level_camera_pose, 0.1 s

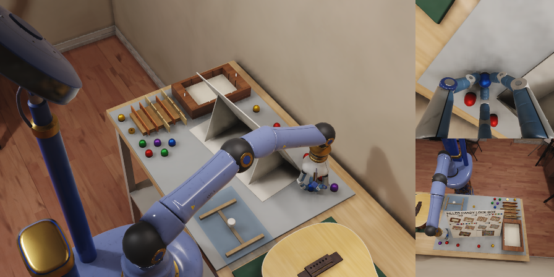R 351 1409 1085, 1 100 0, -74 0 67, 21, tips 0 -18 147, 16 9 147, -16 9 146. Base. Camera 1441, 0 73 68, 100 0 0
R588852521501600500426500567021t500500500i500500500m500500500 B500500500

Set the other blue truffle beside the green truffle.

R588851521501600500426500567006t500508496i490494494m507495496
